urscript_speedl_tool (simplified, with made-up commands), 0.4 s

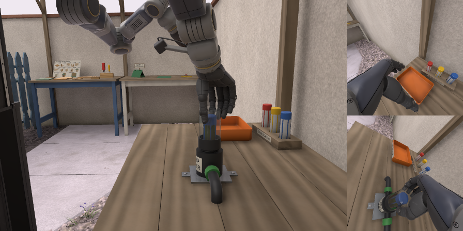R 88 146 656, 0 100 0, 48 0 87, 46, tips 15 16 124, 22 78 126, 4 77 126, -12 70 122, -28 73 109. L 101 10 978, 43 88 -21, -43 0 -90, 96, tips 15 12 123, 21 -106 124, 4 -106 125, -13 -107 122, -28 -104 102. Base. Camera 1156, 0 22 98, 100 2 0

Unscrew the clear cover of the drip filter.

right: speedl(in_tool([-0.001, -0.001, 0.000, 0.01, 0.00, -0.54]), a=5)
right: rq_move(171)
right: set_thumb([0.000, 0.000, 0.000])
right: set_index([0.000, 0.000, 0.000])
right: set_middle([0.000, 0.000, 0.000])
right: set_ring([0.000, 0.000, 0.000])
right: set_little([0.000, 0.000, 0.000])
left: speedl(in_tool([0.001, 0.001, 0.001, 0.00, 0.00, 0.00]), a=5)
left: rq_move(0)
left: set_thumb([0.000, 0.000, 0.000])
left: set_index([0.000, 0.000, 0.000])
left: set_middle([0.000, 0.000, 0.000])
left: set_ring([0.000, 0.000, 0.000])
left: set_little([0.000, 0.000, 0.000])
set_base([0.000, 0.000, 0.000])
